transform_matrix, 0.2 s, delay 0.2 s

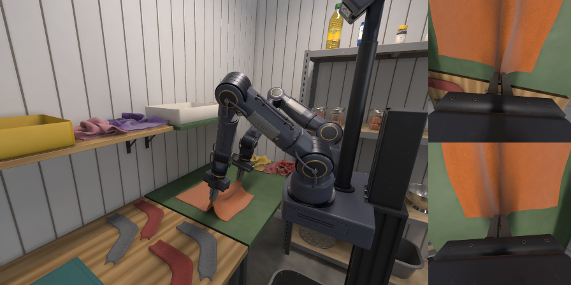R 448 -25 92, 22 0 -98, 98 0 22, 4. L 448 224 91, 22 0 -98, -98 0 -22, 6. Base. Camera -39 904 585, 56 -79 -27, -82 -58 1
right matrix: -0.004 0.976 0.219 0.448 1.000 0.004 0.000 -0.025 -0.001 0.219 -0.976 0.092; gripper: 0.004
left matrix: 0.002 -0.975 0.221 0.448 -1.000 -0.002 0.000 0.224 0.000 -0.221 -0.975 0.091; gripper: 0.006
base: 0.000 0.000 0.000

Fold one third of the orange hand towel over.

right matrix: -0.006 0.928 0.372 0.489 1.000 0.006 0.001 -0.025 -0.002 0.372 -0.928 0.129; gripper: 0.000
left matrix: 0.002 -0.927 0.375 0.489 -1.000 -0.002 -0.001 0.225 0.002 -0.375 -0.927 0.129; gripper: 0.007
